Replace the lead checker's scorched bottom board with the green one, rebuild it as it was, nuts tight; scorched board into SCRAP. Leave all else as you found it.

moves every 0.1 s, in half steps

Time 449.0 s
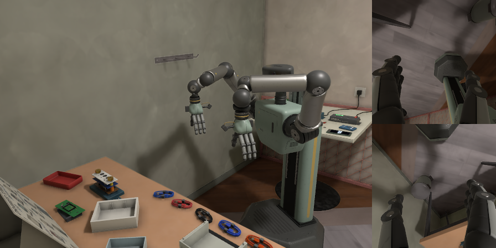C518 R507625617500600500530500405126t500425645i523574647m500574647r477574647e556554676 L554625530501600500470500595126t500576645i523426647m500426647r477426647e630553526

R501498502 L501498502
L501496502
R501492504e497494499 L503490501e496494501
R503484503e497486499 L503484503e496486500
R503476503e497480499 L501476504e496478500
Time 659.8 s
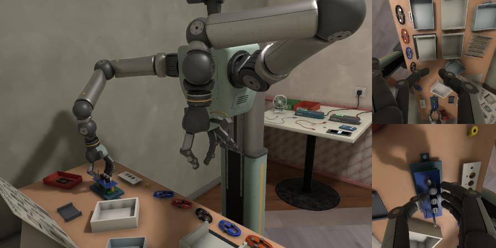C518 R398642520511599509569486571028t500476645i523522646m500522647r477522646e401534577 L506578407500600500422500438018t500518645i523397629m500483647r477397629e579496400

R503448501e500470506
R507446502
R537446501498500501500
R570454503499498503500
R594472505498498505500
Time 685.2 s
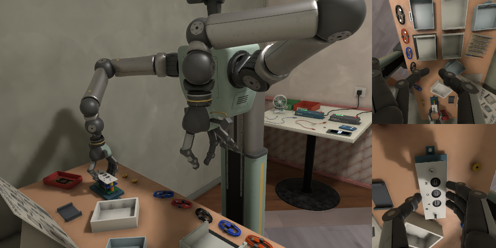C518 R400642517501600503568497573049t500465645i523532647m500532646r477532646e401533578 L506579407500600500422500438018t500518645i523397629m500483647r477397629e579496400

hold
R501500502
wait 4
Rt500505500i500498500m500498500r500498500
Rt500502500i500499500m500499500r500499500
Rt500499500i500501500m500501500r500501500
hold
Rt500499500i500501500m500501500r500501500
Rt500499500i500501500m500501500r500501500
Rt500497500i500503500m500503500r500503500
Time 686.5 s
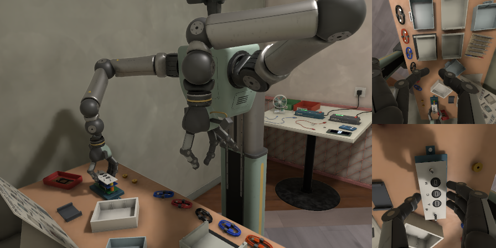C518 R400643516501600503568497573052t500464645i523534647m500534646r477533646e401534578 L506578407500600500422500438018t500518645i523397629m500483647r477397629e579496400

Rt500493500i500507500m500507500r500507500
Rt500495500
hold
hold
Rt500499500
R501496502
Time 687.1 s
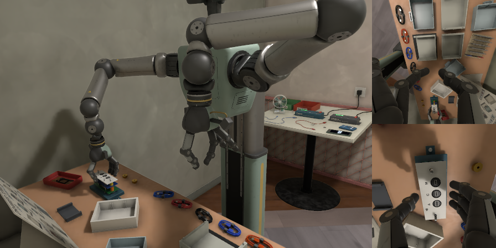C518 R400643516501600503568497573063t500459645i523540647m500540646r477540646e401534578 L506578407500600500422500438018t500518645i523397629m500483647r477397629e579496400

R501482502
R503466501
R503458501
R501460502
R501474502
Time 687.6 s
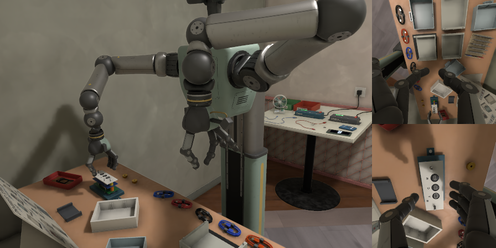C518 R400634517501600503568498573064t500459645i523540647m500540646r477540646e401530580 L507578407500600500422500438018t500518645i523397629m500483647r477397629e579496400

hold
hold
hold
Rt500498501i500502501m500502501r500504501
Rt500490502i500510502m500510502r500517501
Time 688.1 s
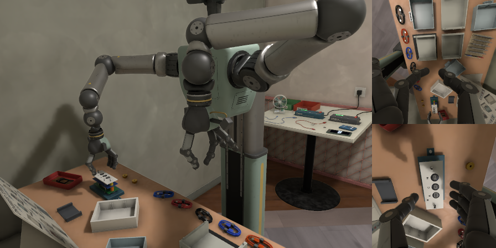C518 R400634517501600503568497573066t500457645i523542647m500541647r477542647e401530580 L506578407500600500422500438018t500518645i523397629m500483647r477397629e579496400

Rt500480503i500522502m500521502r500541496
Rt500472500i500528500m500528500r500550488
Rt500474498i500524498m500523499r500540485
Rm500514497r500520489
Rm500506498r500512491
